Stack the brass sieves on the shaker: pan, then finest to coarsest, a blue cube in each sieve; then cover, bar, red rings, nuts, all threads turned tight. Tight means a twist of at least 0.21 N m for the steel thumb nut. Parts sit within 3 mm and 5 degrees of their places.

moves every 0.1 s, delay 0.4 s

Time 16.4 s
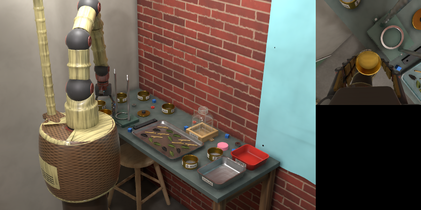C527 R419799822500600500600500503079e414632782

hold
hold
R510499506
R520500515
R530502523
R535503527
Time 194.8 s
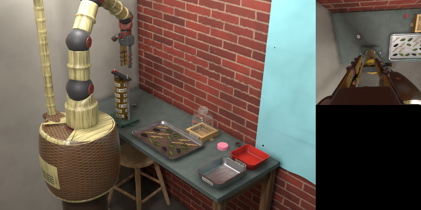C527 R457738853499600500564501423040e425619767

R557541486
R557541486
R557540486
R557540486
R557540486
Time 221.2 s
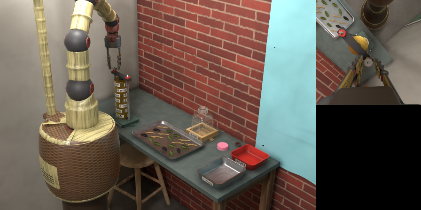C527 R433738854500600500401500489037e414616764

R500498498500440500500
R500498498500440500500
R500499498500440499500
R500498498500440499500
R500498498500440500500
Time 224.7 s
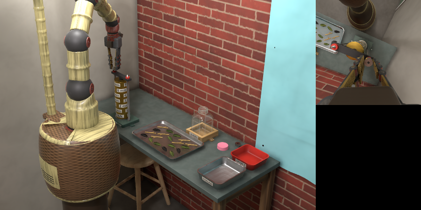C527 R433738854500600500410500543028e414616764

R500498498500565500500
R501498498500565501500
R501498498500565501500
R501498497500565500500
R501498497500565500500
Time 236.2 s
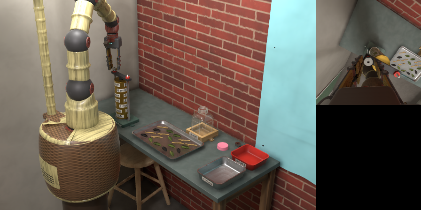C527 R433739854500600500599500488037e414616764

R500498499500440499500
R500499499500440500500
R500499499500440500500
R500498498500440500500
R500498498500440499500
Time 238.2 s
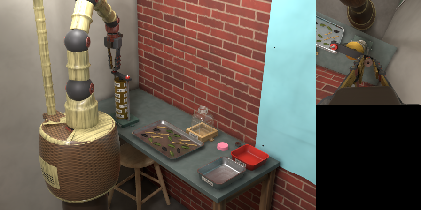C527 R432739854500600500409500541027e414617764

R501498498501565500500
R501498497500565500500
R501498497500565501500
R501498497500565501500
R500498497500565500500
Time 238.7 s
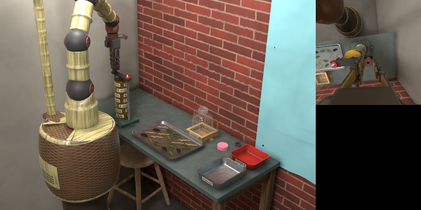C527 R432739854500600500463500593027e414617764

R500498496500565500500
R500498496500565500500
R500498496500565501500
R500498496500565501500
R499498496500565501500
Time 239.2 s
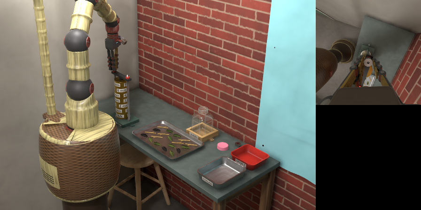C527 R433739854500600501567500574027e414616764

R499498496499565501500
R499498496499565501500
R499498497500565501500
R499498497500565501500
R499498497500565501500
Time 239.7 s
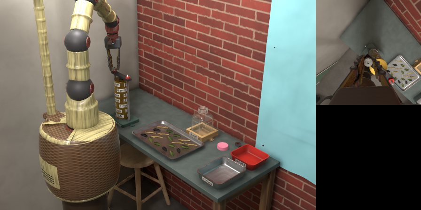C527 R433739854501600501598499482027e414616763

R498498497500565501500
R498498497501565501500
R499498498501565501500
R499498498501565501500
R499497498500565501500
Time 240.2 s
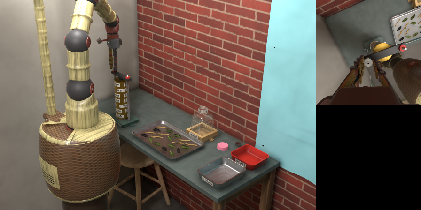C527 R433739854501600499516499401027e414617764

R499497498500565501510
R499497498500565500500
R499497498501560500500
R500497498501540500500
hold
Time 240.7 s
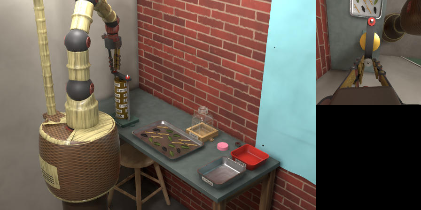C527 R433739854500600499418500443027e414617764

hold
R500499499
hold
hold
hold
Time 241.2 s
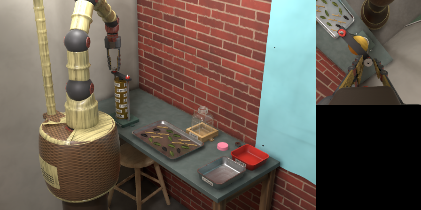C527 R433739854500600500400500497037e414616764

R500498498500478500500
R500498498500455500500
R500498499500442500500
R500498499500441500500
R500498499500441500500
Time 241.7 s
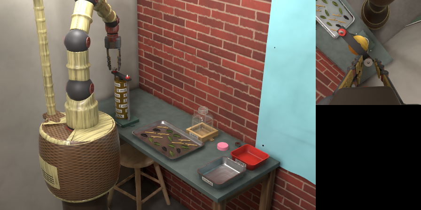C527 R433739854500600500401500488037e414617764

R500498498500441499500
R500498498500441499500
R500499498500441500500
R500499498499442500500
R500499498500442500500
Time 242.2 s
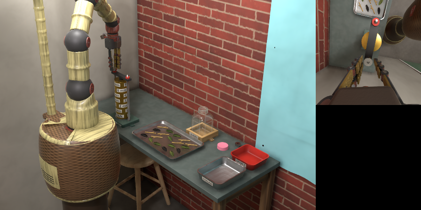C527 R433739854500600500458500409037e414617764

R500498499500441499500
R500498498500441499500
R500498498500441500500
R500498498500441500500
R500498499500441500500
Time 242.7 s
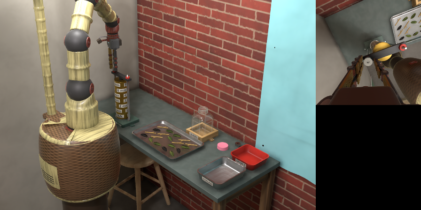C527 R433739854500600500555500417037e414617764

R500498499500442499500
R500498499500442499500
R500498498500441500500
R500498498500441500500
R500499498500441500500
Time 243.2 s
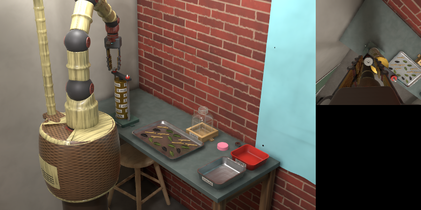C527 R433739854500600500600500493037e414617764

R500499498500441499500
R499499498500445499485
R499499499500464500500
R500499499500485500500
hold
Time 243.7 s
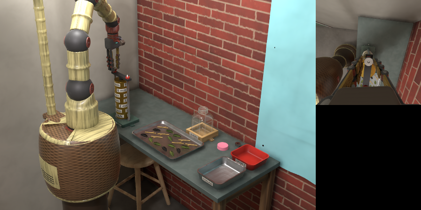C527 R433739854500600500549500587037e414617764

R500498498
hold
hold
hold
hold
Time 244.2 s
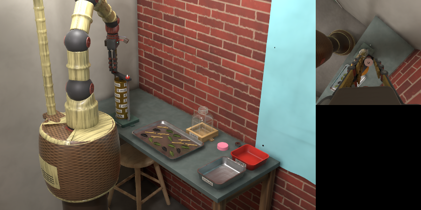C527 R433739854500600500519500598030e414617764

R500498497500500500493
R500498497500504500504
R500498497500523500500
R499498497500544501500
R499498497500557501500
R499498497500560501500
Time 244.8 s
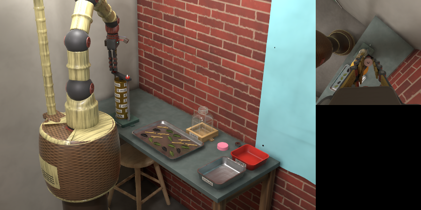C527 R433739854500600500519500598027e414617764

R499498497500561500500
R499498497500561500500
R499498497500560501500
R499498497500560501500
R499498497500560501500
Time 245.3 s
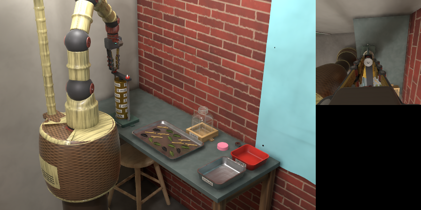C527 R433739854500600500584500554027e414617764

R499498497500560501500
R499498498500560501500
R499498498500561501500
R499498498500561500500
R500498498501557500500
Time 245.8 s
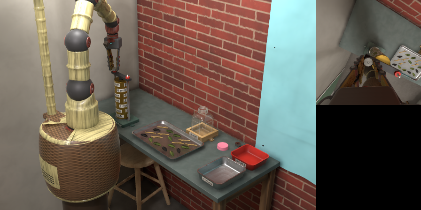C527 R433739854500600500585500447027e414617764

R501498498501537500500
hold
R501498497500504500500
hold
hold
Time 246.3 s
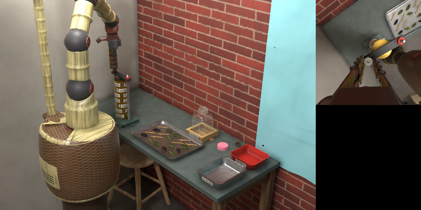C527 R432739854500600500510500400027e414617764

R500498498500500500500
hold
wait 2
R500498498500500500513
hold
hold
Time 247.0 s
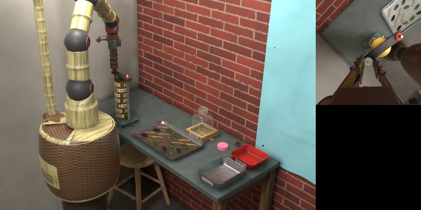C527 R432739854500600500507500400027e414617764

hold
hold
hold
hold
hold
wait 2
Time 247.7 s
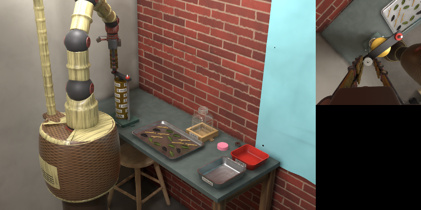C527 R432739854500600500507500400039e414617764

R501486498500501500500
R503472497500501500506
R512457492500497500500
R522455484500492500500
R539473476500486500500
R553500468500480500500
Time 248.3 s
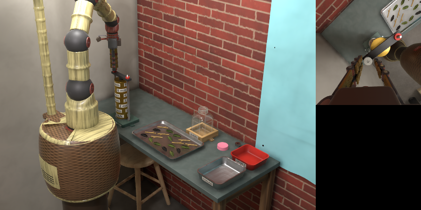C527 R433735854500600500506500400040e414615762

R560519464499477499500
R561522464499477499500
R560522464499477499500
R559522463500477499500
R559523463500477498500
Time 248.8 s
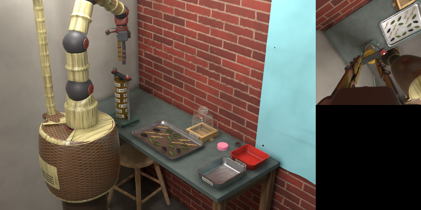C527 R453727842499600500532501405046e418612753

R560523463500477498500
R561522464499477499500
R561522464499477499500
R560523464499476498500
R559523463500476498500
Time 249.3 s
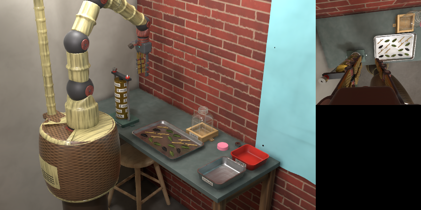C527 R480737827499600500563501422046e426614752

R560523463500477498500
R560523463500477499500
R560523463499477499500
R561523464499477498500
R560523464500477498500
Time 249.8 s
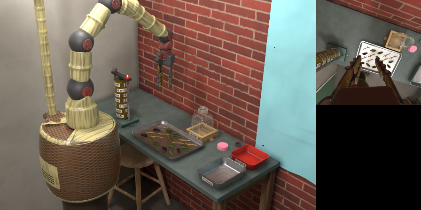C527 R513750808499600501590501457046e445621753

R560523464500477498500
R559523464500477498500
R560524465499477498500
R559527468499476499500
R559530471499476499500
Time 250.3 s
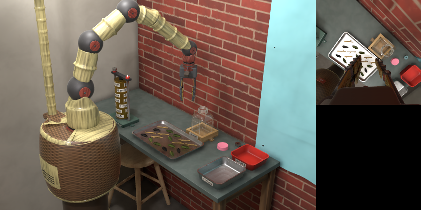C527 R543762791499600501600501495046e466632751

R558534474500476498500
R557536477500476498500
R555540480500476498500
R554543484500476498500
R551544488500478498500
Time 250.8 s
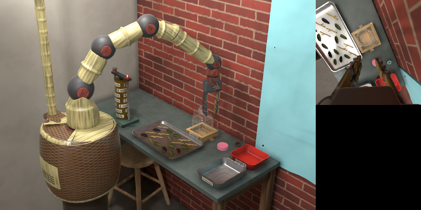C527 R573776775499600500593501536046e488651747

R545542492500480498500
R534534494500484498500
R522524497500488498500
R511511499
hold
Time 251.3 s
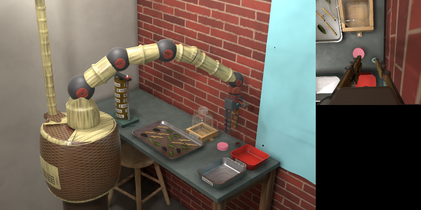C527 R600797768498600501573501568046e508682745

R499499501
hold
hold
hold
hold
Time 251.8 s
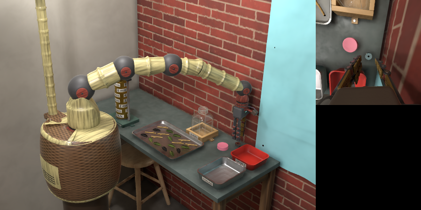C527 R607804767500600501565500576046e511693744

R497497501
R496497502
hold
hold
hold
R498507500
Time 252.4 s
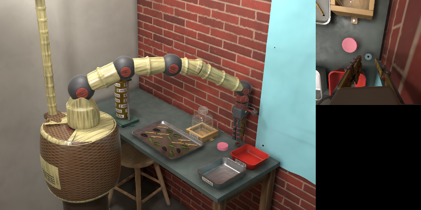C527 R606804767500600501565500576046e511693745

R498515500
R497521500499499500500
R499518501
R498515501
R497513500
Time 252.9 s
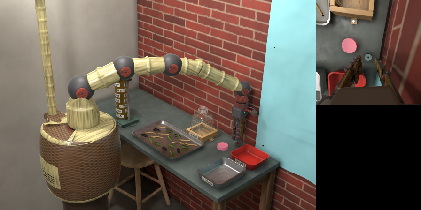C527 R606808767500600500565500576046e512695745

R498507499
hold
hold
R498497500500500500472
hold
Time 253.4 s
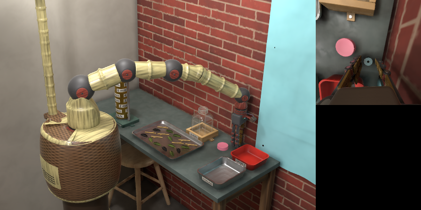C527 R606816767500600500565500576046e512701746

hold
hold
R498497500
hold
hold
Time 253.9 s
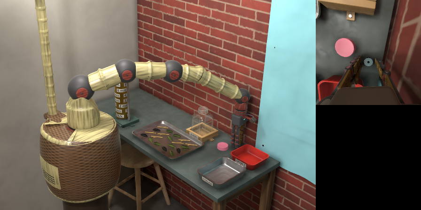C527 R606816767500600500565501576042e513702746

hold
hold
hold
hold
hold
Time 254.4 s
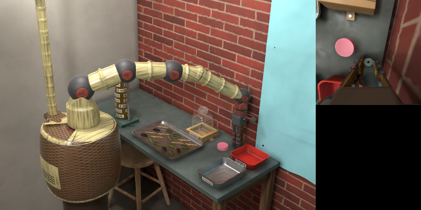C527 R606816767500600500565501576027e513702746

hold
hold
R498497500
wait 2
R498485499
R497473499
R492460500500499499500
R482458502500496500500
R470458504500492500500
R460462504500490501500
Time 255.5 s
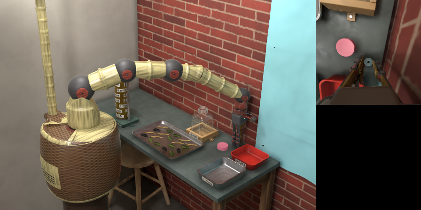C527 R606811767500600500565500576027e512697745

R448466505500487501500
R442465506500485501500
R437465508500483501500
R436465509500483501500
R436466512499483502500
